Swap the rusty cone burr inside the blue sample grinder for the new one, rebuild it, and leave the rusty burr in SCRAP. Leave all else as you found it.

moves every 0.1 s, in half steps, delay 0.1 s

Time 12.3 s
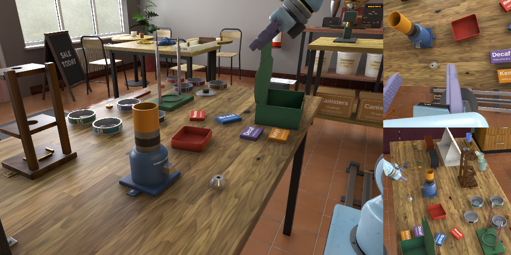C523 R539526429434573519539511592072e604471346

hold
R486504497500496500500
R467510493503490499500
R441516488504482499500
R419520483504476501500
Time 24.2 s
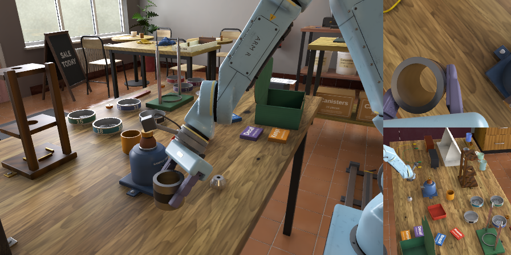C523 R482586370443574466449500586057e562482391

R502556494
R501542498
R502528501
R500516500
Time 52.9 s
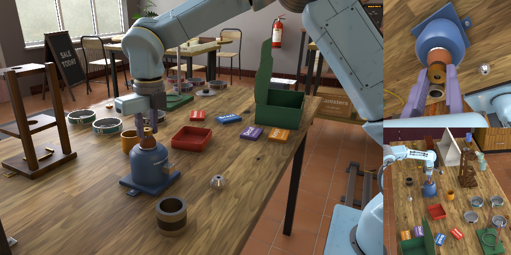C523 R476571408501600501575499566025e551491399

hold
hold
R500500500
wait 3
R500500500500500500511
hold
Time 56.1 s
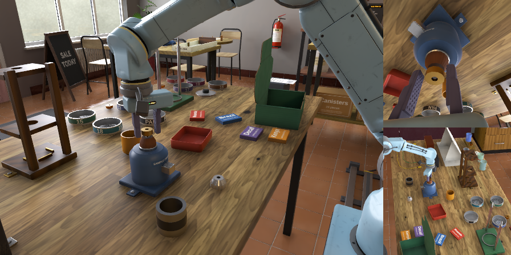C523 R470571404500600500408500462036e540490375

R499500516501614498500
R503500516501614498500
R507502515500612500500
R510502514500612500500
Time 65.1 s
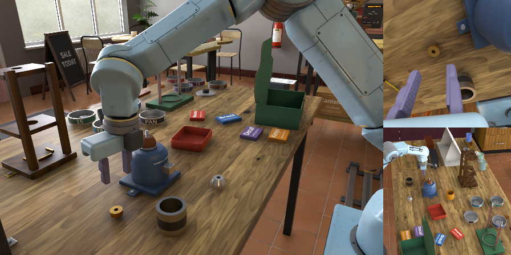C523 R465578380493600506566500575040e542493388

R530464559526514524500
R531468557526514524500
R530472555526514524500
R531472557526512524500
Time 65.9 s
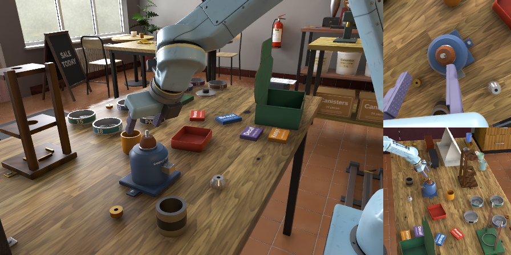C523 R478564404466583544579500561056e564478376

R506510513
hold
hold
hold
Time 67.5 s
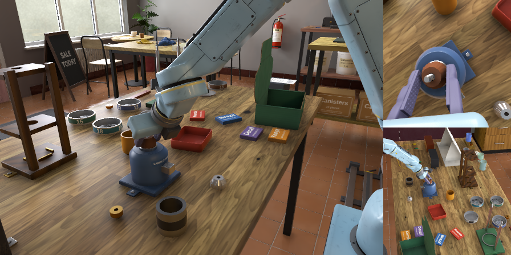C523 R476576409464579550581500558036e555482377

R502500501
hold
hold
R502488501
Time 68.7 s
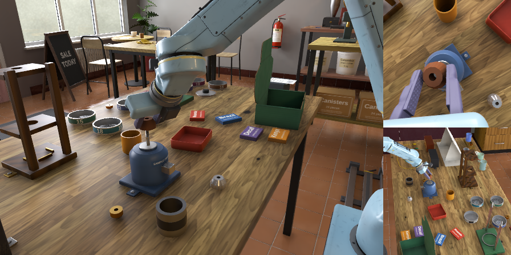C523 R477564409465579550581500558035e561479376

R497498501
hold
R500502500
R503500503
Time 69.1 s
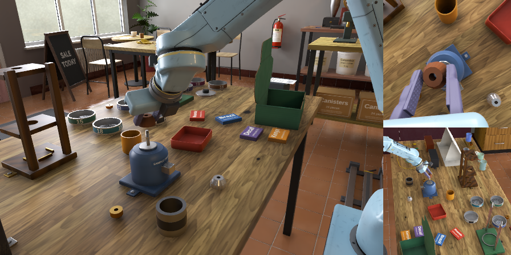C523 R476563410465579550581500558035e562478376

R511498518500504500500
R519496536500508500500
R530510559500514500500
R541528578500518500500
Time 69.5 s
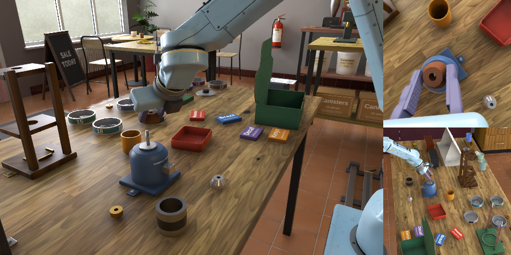C523 R479563415467579551584500555035e563478376

R546540588500520500500e495508532
R546540586500520500500e492512535
R546542586500522500500e488514536
R546542586502522501500
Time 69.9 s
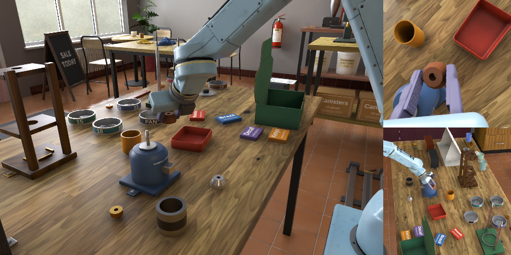C523 R489571433475579556591500541035e562480382

R546544586502522501500
R545544583500520500500
R543546578500518500500
R539550571500516500500
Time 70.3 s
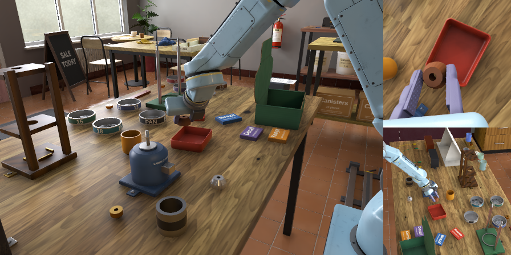C523 R499581452484579559596499527035e558484390

R526544547500512500500
R512536525
R506518508502502501500
R502506501
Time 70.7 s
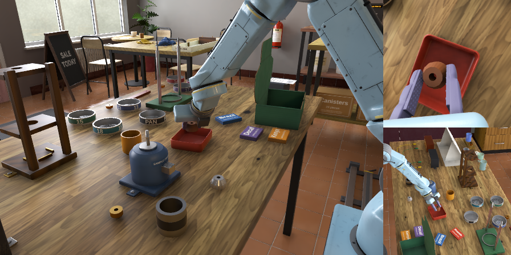C523 R504590461488579560598499520035e554489397

hold
hold
R499516497
R500534494
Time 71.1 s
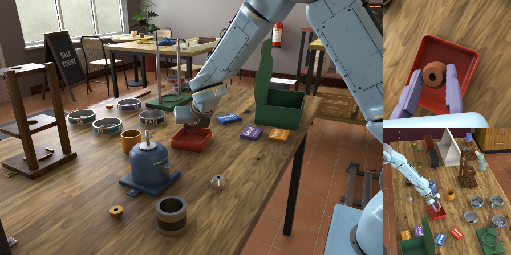C523 R504590461488579561598500519035e553489397

R500540494
R500534494
R499524496
R501518498
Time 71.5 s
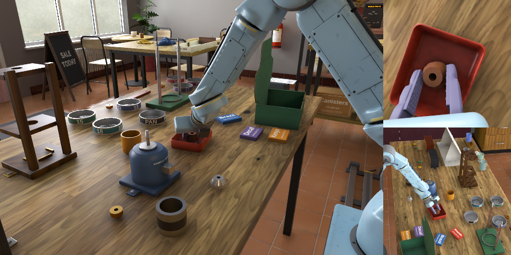C523 R504598459488579561598499520035e549492399

hold
hold
hold
R500500500500500500500
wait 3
R500500500500500500513
hold
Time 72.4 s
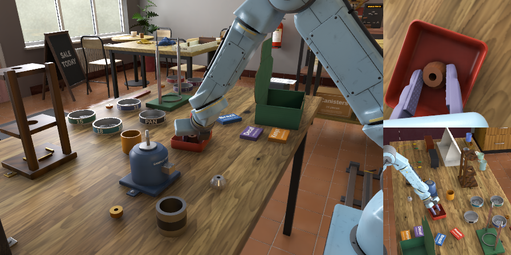C523 R504599459488579561598500519035e548493399

hold
hold
R502492501
R506476502
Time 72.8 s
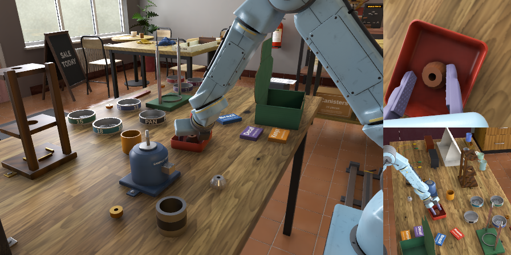C523 R504599459488579561598500519048e548493399

R509456493
R512444464500502500500
R518444434500504500508
R524458411500504500500
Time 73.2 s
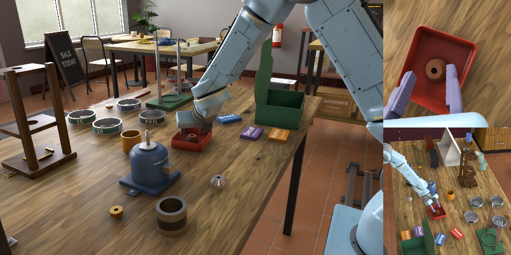C523 R506591456488579561598500519048e553488394

R528472400498506499500
R530480394499506497500
R530484394501506498500
R529486392500508500500
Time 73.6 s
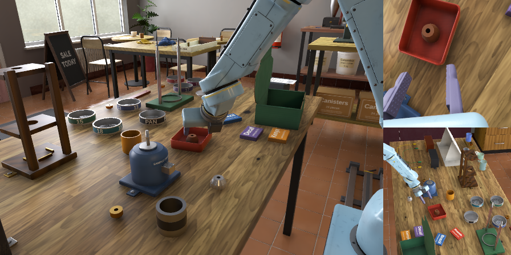C523 R512584436491579561599500515056e562480382

R532486390500508500500
R532490390498506499500
R529508398498506499500
R525538416501506498500
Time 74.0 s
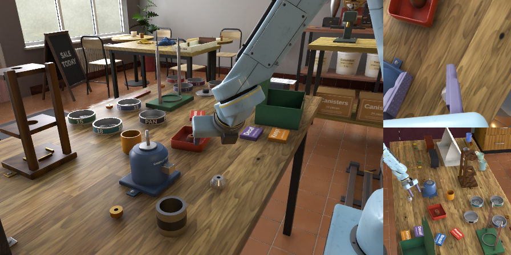C523 R518581412493579561599500511056e569475370

R518558436501506498500
R508558465
R503542486
R501522498
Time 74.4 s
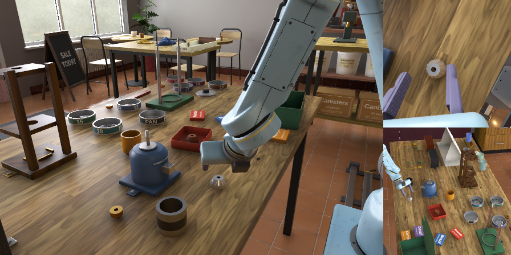C523 R522590398496578562600500507056e561478368

hold
R500500500
hold
R497506501
R491524507
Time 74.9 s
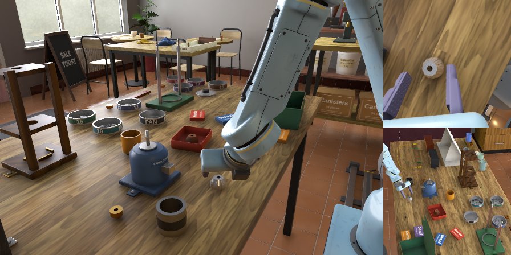C523 R522593398496579562600500507056e558479368

R485536512
R486532510
R491520507500500500487
hold
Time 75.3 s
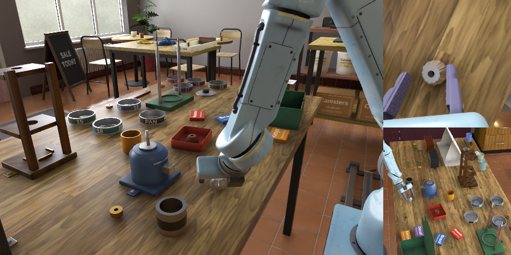C523 R520599400496579562600499507056e551483371

R499504502
R500500500499500502482
hold
hold
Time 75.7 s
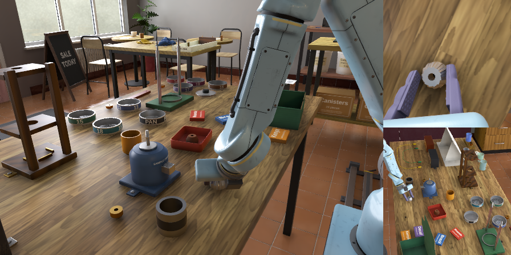C523 R519600400496579561600500507037e549484371

R500500500
hold
hold
R500476500
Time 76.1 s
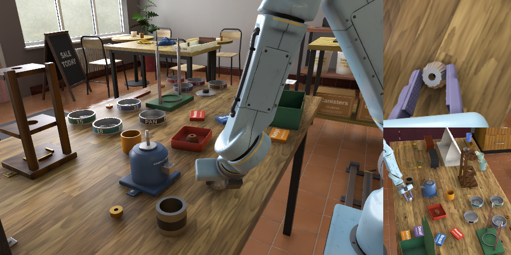C523 R519600400495579561600500507036e550483371

R498450499
R489424502500496500500
R475408506500490500500
R457408508500484500500
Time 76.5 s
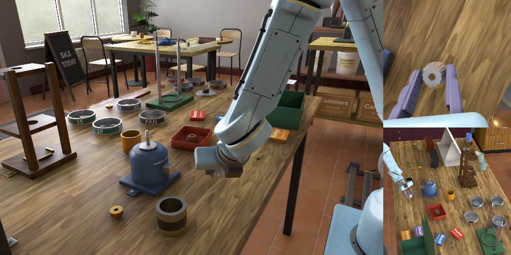C523 R518591401495579561600500508036e559479369

R437418512500476500500
R418434518500470500500
R411446520500466500500
R404452520502464501500
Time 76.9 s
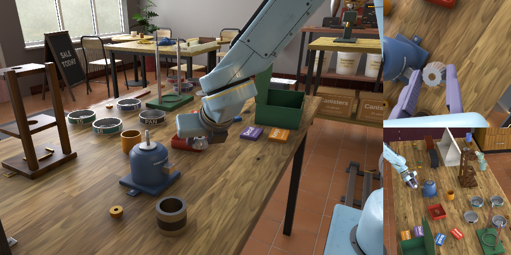C523 R505573403485579559597500524036e570474367

R402458519502464501500
R405466518500464500500
R413478519499468502500
R443498512499478502500
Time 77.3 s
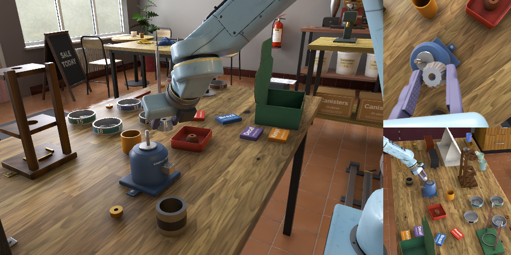C523 R485564408471579554587499549036e565476371

R468516506500486500500
R487516502
hold
hold
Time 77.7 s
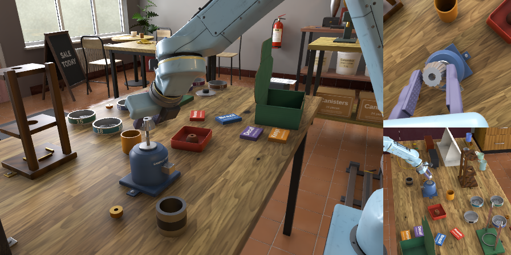C523 R476565409464579550581500559036e561479374

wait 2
R500502500
R501506498
R501508498
R500510500
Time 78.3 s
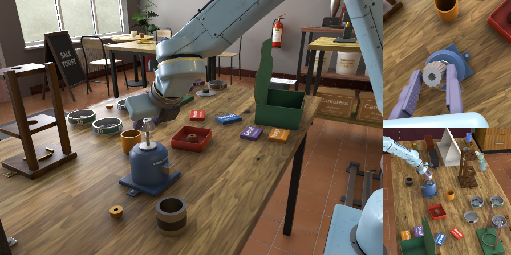C523 R476566409464579550581500559036e560479374

R500512500
R500512500
R502510501
R502510501
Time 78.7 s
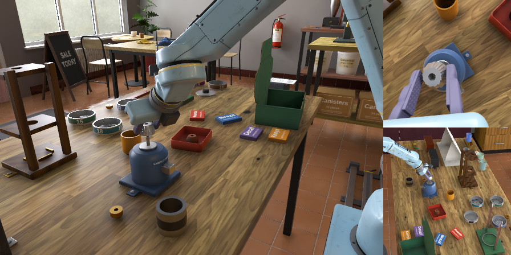C523 R476568409464579550581500559036e559479375

R500510500
R498512499
R500512500
R500510500
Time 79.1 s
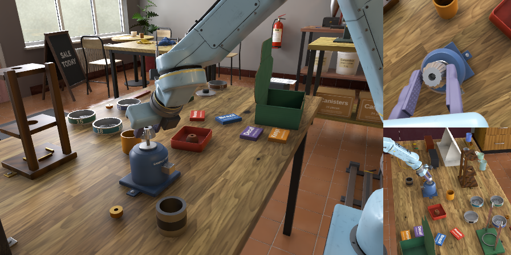C523 R476571409464579550581500559036e558480375

R500510500
R500512500
R500510500
R500510500
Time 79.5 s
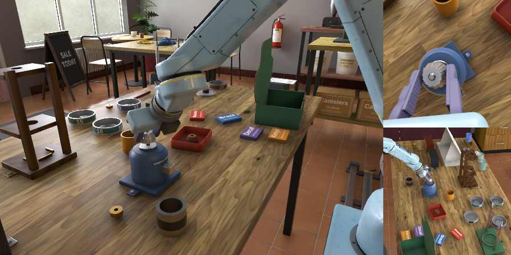C523 R476573409464579550581500559036e556481375

R500512500
R500512500
R501510498
R501506498
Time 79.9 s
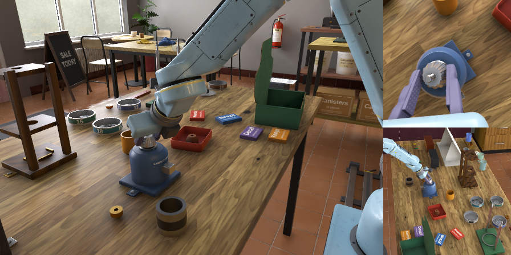C523 R476576409464579550581500559036e555481375

hold
R500500500
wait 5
R500500500500500500515
hold
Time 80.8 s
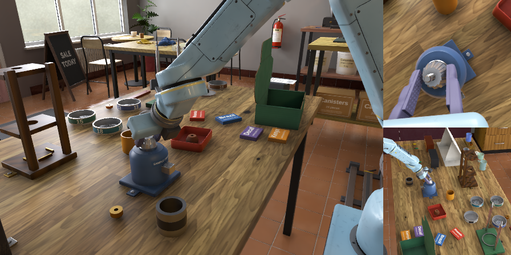C523 R476576409464579550581500559036e554482375

hold
hold
R504494499
R512480496
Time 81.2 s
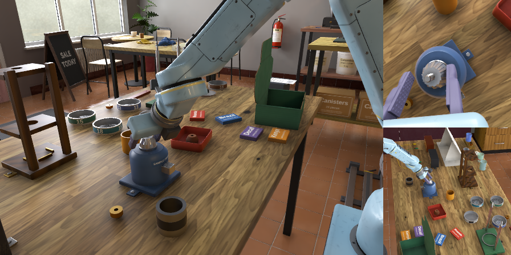C523 R476576409464579550581500559051e554482375

R515470480494498498500
R512464453488494492500
R499478441484492486492
R482500441479490482500
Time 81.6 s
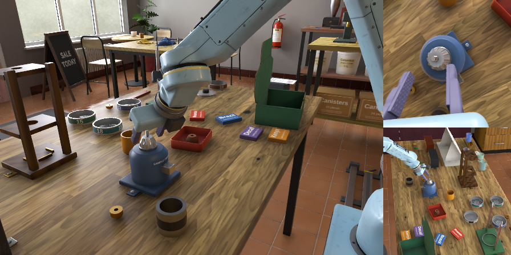C523 R479570403466583544579500561051e560479374

R471522448475488481500
R470530452474488478500
R470532452476488479500
R468532453476486479500
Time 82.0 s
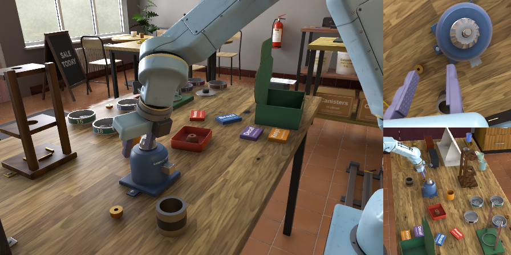C523 R473574391477594526574500567043e555482378

R470534453476486477500
R469538455477488475500
R472548459480488478500
R475564462481490481500
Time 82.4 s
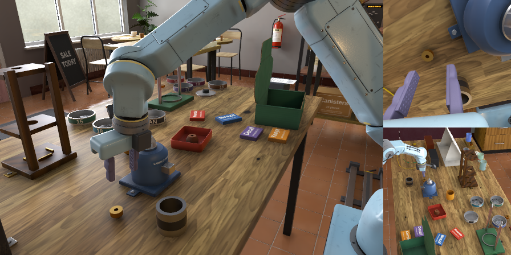C523 R466582381492599508567499574044e543491385

R482568473486494487500
R490554486494496494500
R499530496
R500512500500500500500
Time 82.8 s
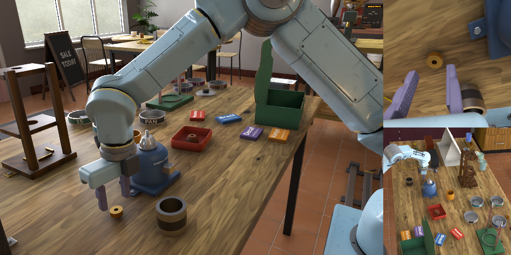C523 R463595376500600500563500577043e532501389

hold
R500500500
hold
R498510499
R495524496
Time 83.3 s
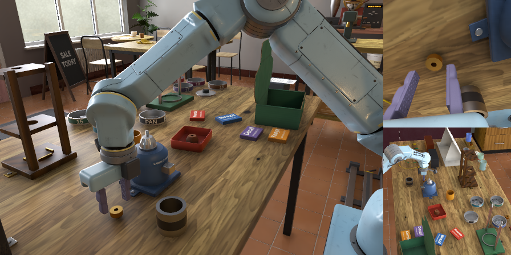C523 R463595376500600500564500577043e532502389

R493532495
R494526494
R495516496500500500488
R499508497
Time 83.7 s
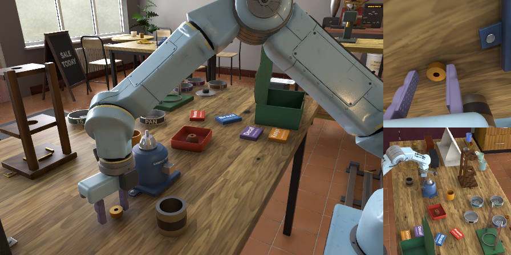C523 R462601375500600500564500577043e529505389

R500502500
R500500500
R498500499500500500485
hold
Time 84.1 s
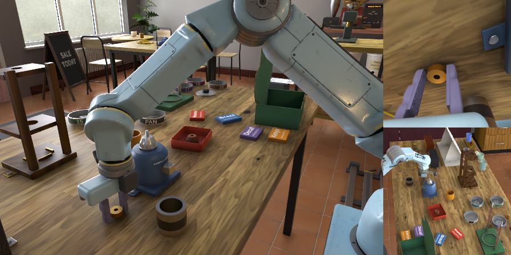C523 R462602375500600500564500577030e528505389

R500500500
hold
hold
hold
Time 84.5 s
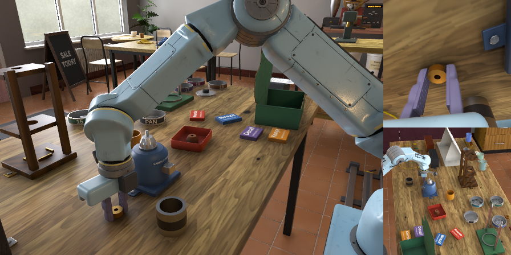C523 R462602375500600500564500577025e528506389

R500478500
R500452500
R502426501
R502410505
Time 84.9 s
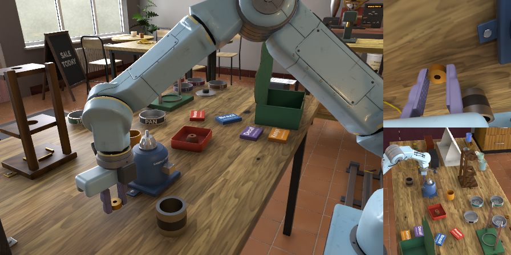C523 R462595375500600500564500577025e530503389

R507402517500502500500
R514406532500504500500
R522422552500508500500
R530434567500510500500
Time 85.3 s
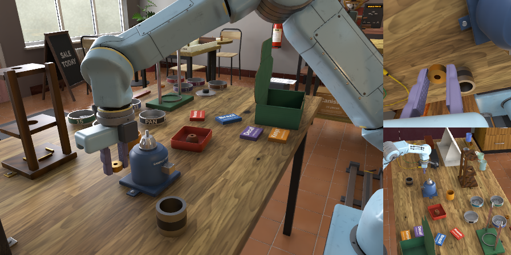C523 R464575380500600500565500576025e538495388

R534450579500510500500
R536462586501510498500
R536478586501512498500
R532490579500512500500
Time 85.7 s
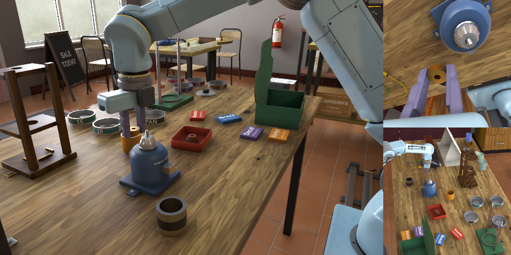C523 R471565397500600500571500570025e548490392

R523506557
R511518529500502500500
R503516510
hold
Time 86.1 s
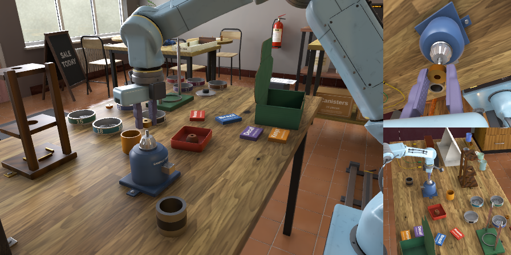C523 R476566408500600500574500567025e552489396

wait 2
R500502500
R500506500
R500510500
R500510500
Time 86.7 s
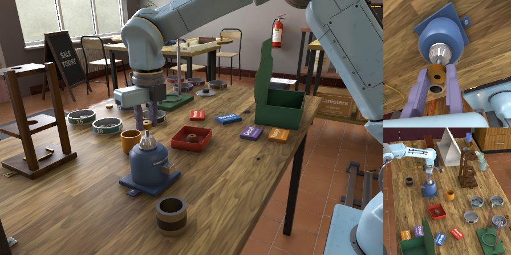C523 R476567408500600500574500567025e552490396

R500510500
R500510500
R500510500
R500510500
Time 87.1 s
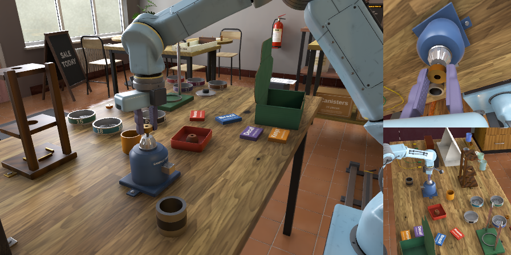C523 R476570408500600500574500567025e551490397

R500510500
hold
R500500500
hold
hold
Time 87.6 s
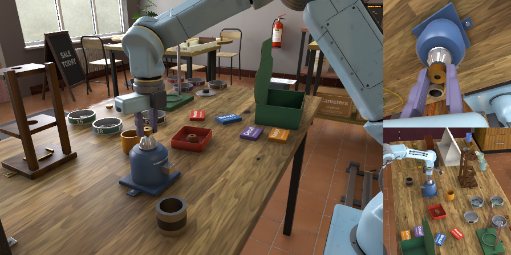C523 R476571408500600500574500567025e551490397

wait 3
R503500499500520500500
R503500497500542500500
R505500493498566499500
R505500491498586499500
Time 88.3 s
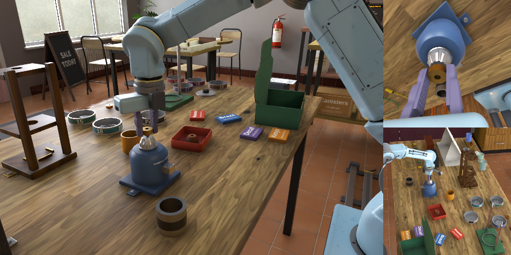C523 R476571407500600500587500550025e551490396

R503500491498598499500
R502500488499602497500
R499500489499604497500
R498502489501606498500
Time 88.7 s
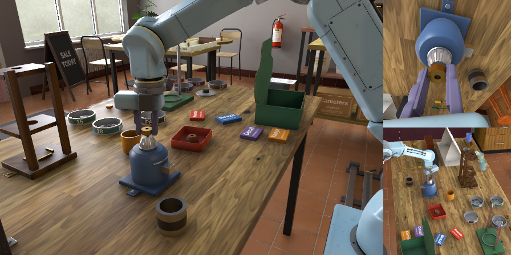C523 R476571405500600500598500479025e550488390

R497502490501606498500
R495502490499606497500
R494502492499608497500
R492502493499610497500
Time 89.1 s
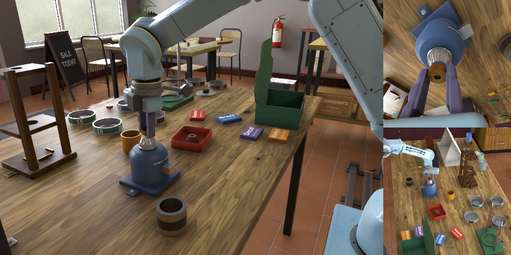C523 R475571403499600501554501416025e548487384

R491502495497612497500
R491502497497610497500
R490502499497612497500
R491502501496612499500
